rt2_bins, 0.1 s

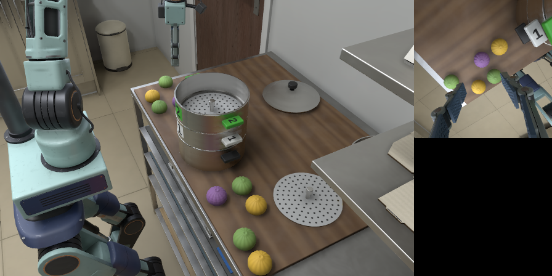R 426 247 220, -7 4 -100, -36 -93 -1, 70. Base. Camera 71 -755 789, 32 68 -67, 90 -43 -1

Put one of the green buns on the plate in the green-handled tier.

0 128 144 118 128 131 116 125 128 128 128
